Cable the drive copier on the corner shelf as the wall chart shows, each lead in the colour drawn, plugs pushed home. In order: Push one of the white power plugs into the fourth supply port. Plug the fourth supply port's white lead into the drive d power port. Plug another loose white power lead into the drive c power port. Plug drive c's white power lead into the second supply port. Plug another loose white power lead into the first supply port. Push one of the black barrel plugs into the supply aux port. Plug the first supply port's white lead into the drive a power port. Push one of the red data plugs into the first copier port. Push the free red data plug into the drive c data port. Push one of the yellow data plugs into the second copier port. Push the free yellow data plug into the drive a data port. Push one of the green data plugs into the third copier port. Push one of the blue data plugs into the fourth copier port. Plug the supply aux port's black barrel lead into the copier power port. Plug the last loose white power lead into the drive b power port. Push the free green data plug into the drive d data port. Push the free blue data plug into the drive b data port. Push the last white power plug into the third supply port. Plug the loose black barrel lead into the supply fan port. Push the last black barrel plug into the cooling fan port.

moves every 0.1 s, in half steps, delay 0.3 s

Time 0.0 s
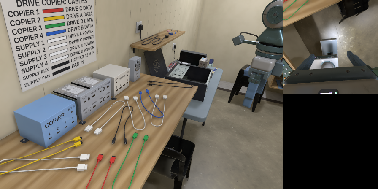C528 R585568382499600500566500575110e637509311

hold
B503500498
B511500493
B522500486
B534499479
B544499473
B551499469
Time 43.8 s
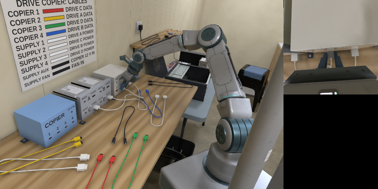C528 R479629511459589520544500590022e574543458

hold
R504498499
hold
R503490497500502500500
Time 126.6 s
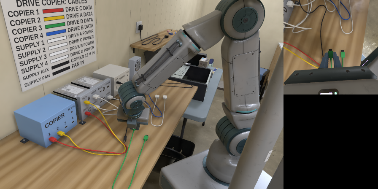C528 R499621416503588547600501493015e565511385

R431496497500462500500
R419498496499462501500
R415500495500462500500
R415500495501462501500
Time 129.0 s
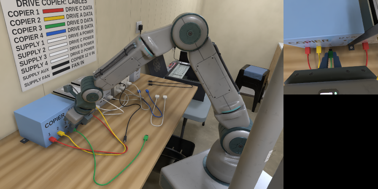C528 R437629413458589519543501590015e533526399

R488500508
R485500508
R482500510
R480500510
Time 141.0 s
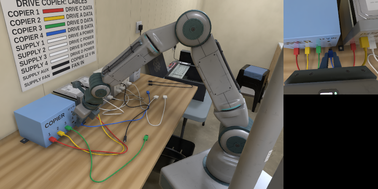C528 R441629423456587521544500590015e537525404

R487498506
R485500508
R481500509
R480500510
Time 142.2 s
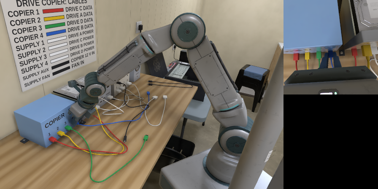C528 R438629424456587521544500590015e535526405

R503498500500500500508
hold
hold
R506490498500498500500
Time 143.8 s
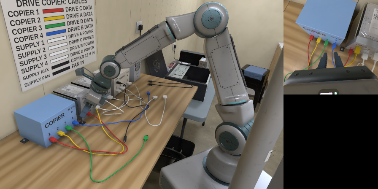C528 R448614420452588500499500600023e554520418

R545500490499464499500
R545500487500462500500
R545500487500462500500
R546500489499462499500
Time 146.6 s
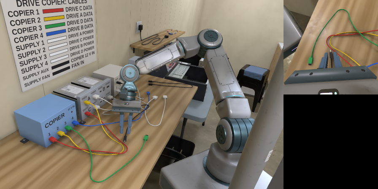C528 R491629410498588453400500504018e571548462

R510510499
hold
hold
hold
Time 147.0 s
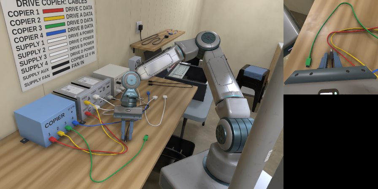C528 R492635409498588453400500504017e571550463

R504504502
R505506503
hold
hold
R504506504501500499483
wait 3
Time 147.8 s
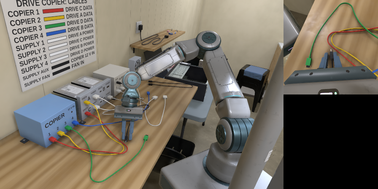C528 R493635409498588453400500504015e571550463

R503494503500502500500
R501476501500506500500
R499458501500514500500
R497450500500526500500
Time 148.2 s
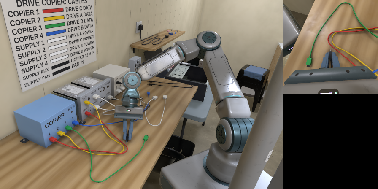C528 R493635410498588453400500504010e572550463

R496450501500534500500
R496452501500536500500
R494452500500536500500
R494450500500538500500
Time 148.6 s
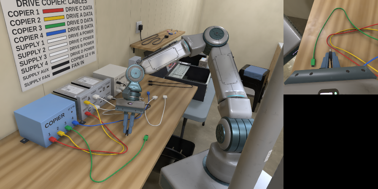C528 R492625410489588454402500522010e578542458

R491452502500538500500
R486458505500536500500
R477464504499536501500
R473472505499536501500
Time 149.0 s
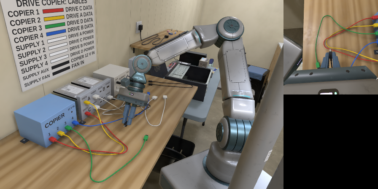C528 R491616410479589459411500545010e584534451

R468482507500538500500
R461490508500538500500
R456494507500536500500
R453496510500536500500
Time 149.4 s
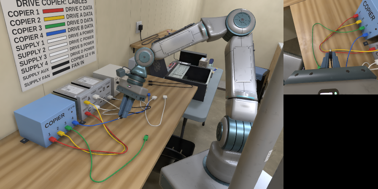C528 R486609411468588466427500568010e587526441

R450498510501538501500
R447500509501538501500
R447498509500536500500
R448498511500536500500
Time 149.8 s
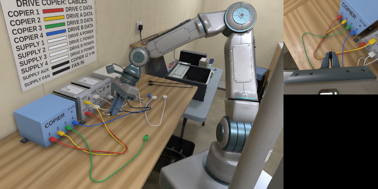C528 R476608413460588475448500586010e582520432

R450500512501538501500
R450500510501538501500
R453500510501538501500
R458500510500536500500
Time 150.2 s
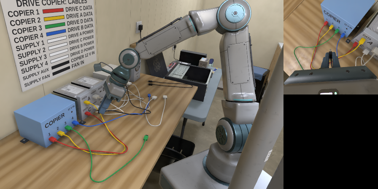C528 R465608415455588487474500597010e572517422

R465502509500536500500
R474504510501538501500
R470512511501538501500
R460522512500536500500
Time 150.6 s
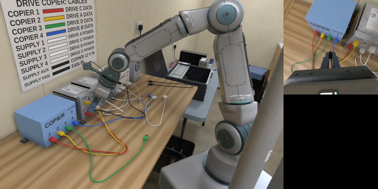C528 R455608417453588500502501600010e563516415

R458534516500536500500
R466538516501536501500
R481528509501526501500
R493514504500512500500
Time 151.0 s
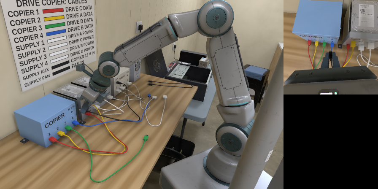C528 R447611420455588513529501596010e553518410

R500502503
hold
hold
hold
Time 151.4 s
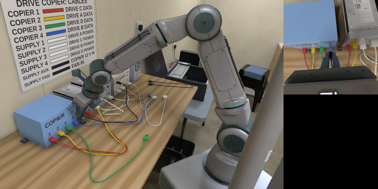C528 R443617422457588520543500590010e545521407

R493500504
R483500507501500501500
R481502509
R485500508
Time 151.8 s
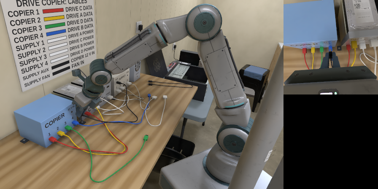C528 R443616422457588520543500590010e545521407

R487498506
R487500506
R485500508
R484498509
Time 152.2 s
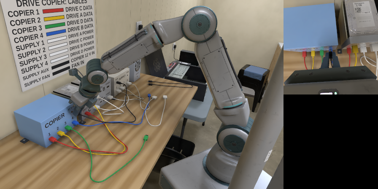C528 R440617423457588521543500590010e543522408

R482500510
R480500510
hold
hold
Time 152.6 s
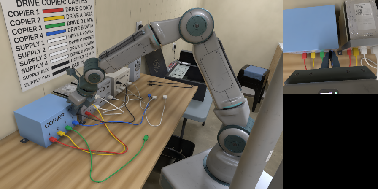C528 R438617424458588520543500590010e541524409

R497500503
R504500499
hold
hold
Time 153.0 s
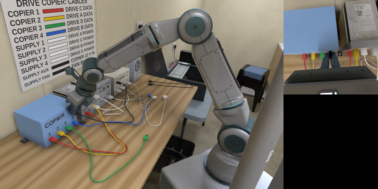C528 R437617425457588520543500590010e540524410

R504498499500502500522
hold
R503498500500500500500
hold
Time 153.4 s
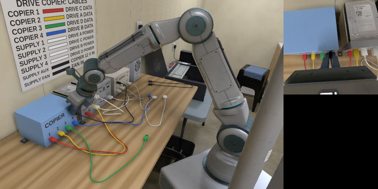C528 R437617425457588521544500590028e541524409

R503496500
R512476495500504500500
R523458493500510500500
R541462507500516500500
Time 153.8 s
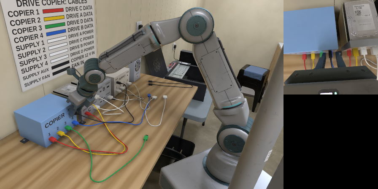C528 R438617425457588521544500590032e541523409

R552476529500522500500
R553492541499530499500
R550500544499534499500
R555508550500536500500
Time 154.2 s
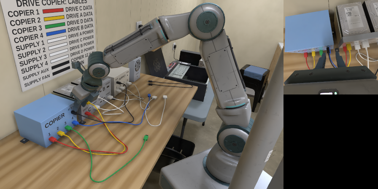C528 R444609425458587525552500586032e546520406

R564510561500538500500
R570510567501538499500
R570510567501538499500
R570510564500538500500
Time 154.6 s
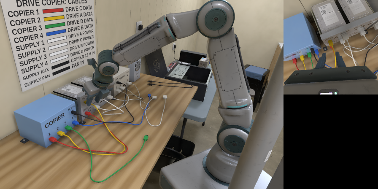C528 R458610438467588535574501567032e553516403

R571510565499538499500
R571510565499538499500
R568510562500536500500e512498513
R570510561501536499500
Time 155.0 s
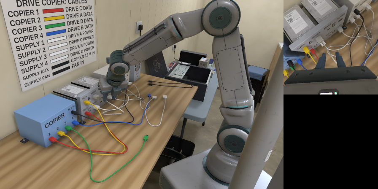C528 R473612452479588543590501543032e556515402

R571510562501538499500
R568510562500538500500
R570510564500538500500
R571510562500538500500
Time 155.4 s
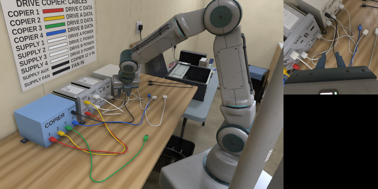C528 R486614464490588546598500520032e558515404

R570510561500538500500
R570508561499536499500
R570508561499536499500
R563510553500538500500
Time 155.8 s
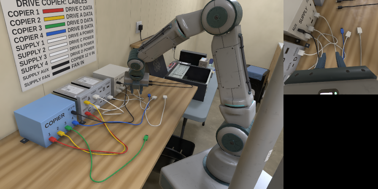C528 R503617479505588547599501488032e559516409

R553510544501538499500
R542508535501532499500
R538510531500528500500
R536522529500524500500
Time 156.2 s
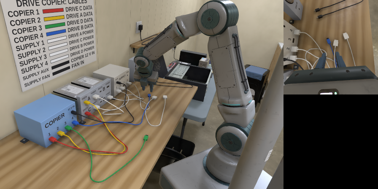C528 R517619491518588543592500461032e557518414

R532532527500516500500
R519522518500508500500
hold
hold
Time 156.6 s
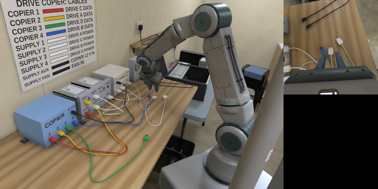C528 R524623497525588539584500446032e555520418

hold
hold
hold
R500516500507500496500
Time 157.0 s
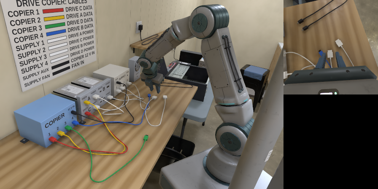C528 R525624499526588539583500444032e554521420

R497534500512498492500
R496540498512498492500
R500534500510500494500
R503530500
R500526500
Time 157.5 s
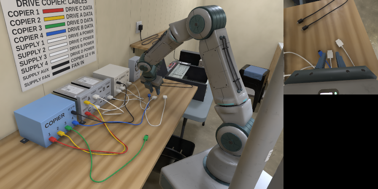C528 R525628499528586543583500445032e551522420

R500516500
hold
hold
R497502497
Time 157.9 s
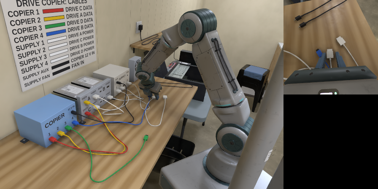C528 R525635499531583547583500445032e545525421

R496502496
hold
hold
hold
R497502497500498500468
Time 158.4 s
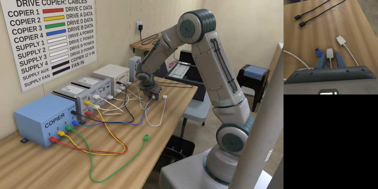C528 R525635498531583547583500444032e545525421

hold
hold
R499502499
hold
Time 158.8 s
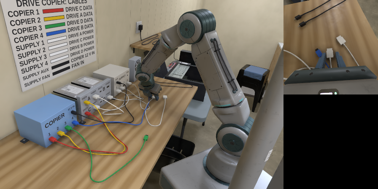C528 R525635498531582548583501445032e545525421

hold
hold
hold
R501498499
R500482500497496500500
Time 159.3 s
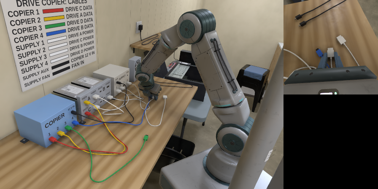C528 R524635498531582548584501445022e545525420

R500466500500494500500
R500472500500494500500
R500488500
hold
hold
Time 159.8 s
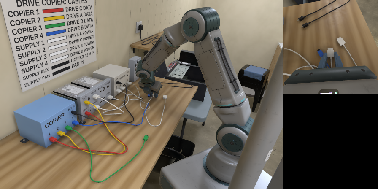C528 R524631498529583548585500448022e547524419

R499478501500484500500
R494458502501468499500
R494448500501464501500
R487452498501464501500
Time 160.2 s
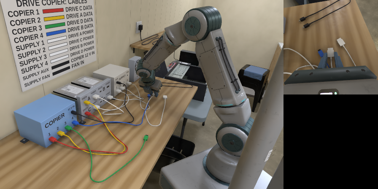C528 R524630498528583548586500450022e548523419

R478458496501462499500
R471466491501462499500
R467476489500462500500
R467486489500462500500
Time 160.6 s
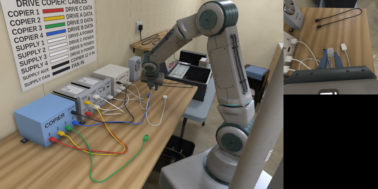C528 R522619498514582555597500475022e557517413

R461492486501462501500
R453496483501464501500
R447496480500464500500
R446498478500462500500
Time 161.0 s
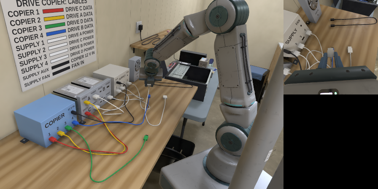C528 R515615496498582557600500504022e563515409

R448498477501462501500
R448498477501462501500
R446498478500462500500
R448500477500462500500
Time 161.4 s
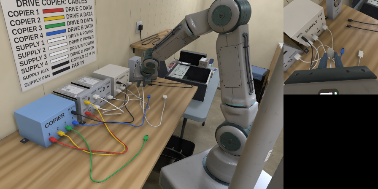C528 R503614491482581555595500532022e564514408

R448500477501462501500
R448496477500462503500
R456498480500462503500
R464500484500462500500
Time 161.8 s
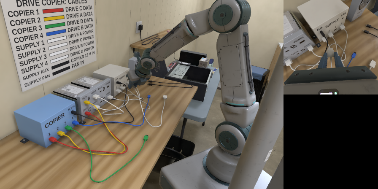C528 R492614486467581548582500557022e565514410

R464502484500464500500
R461500486501466501500
R452504491500468503500
R448506498499472501500
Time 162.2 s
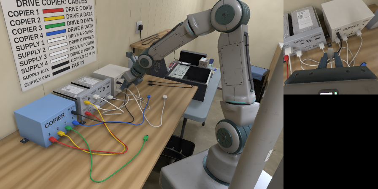C528 R482613481453580536560500580022e570516420

R465506499500482500500
R486502499
hold
R503500500
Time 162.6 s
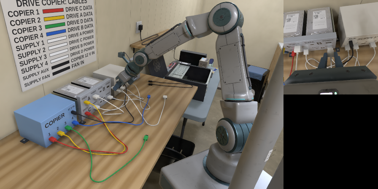C528 R473614480446580526545500590022e571520429

hold
hold
hold
R493500504
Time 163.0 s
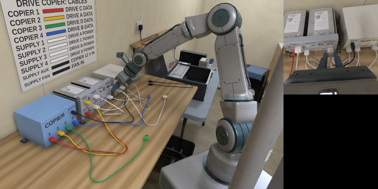C528 R472614480446580526543500590022e571521431

R485500508499502501500
R483500507e495510515
R485500508e496510514
R488498508e494508508
R487498506e491506505
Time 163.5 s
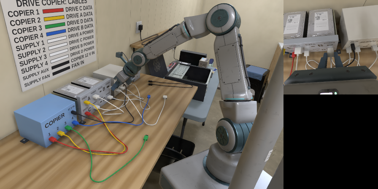C528 R470614481446580526544501590022e569522432

R487500506
R484500509
R480500510
R477500513
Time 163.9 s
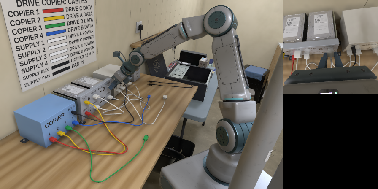C528 R468614482446580526544501590022e568524434

hold
R488500508
R497500503
R503500500
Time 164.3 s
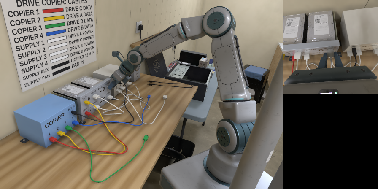C528 R466614483447581525544501590022e567525435

R504500499
hold
hold
R504500499500500500510
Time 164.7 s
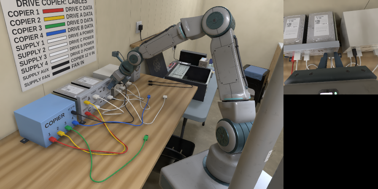C528 R466614483446580526544501590022e568524434

R504500499500500500508
hold
hold
R507488496499502499500
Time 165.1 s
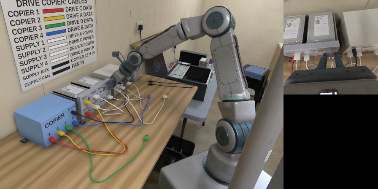C528 R467614483445580526544501590031e568524434

R523466490499506499500
R535460477500514500500
R541470459500520497500
R537486446499526496500
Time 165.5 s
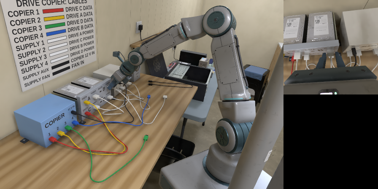C528 R468612482446580526545501589030e570522431

R535498445497534497500
R538504443497538497500
R542506433497538497500
R544506423497538497500
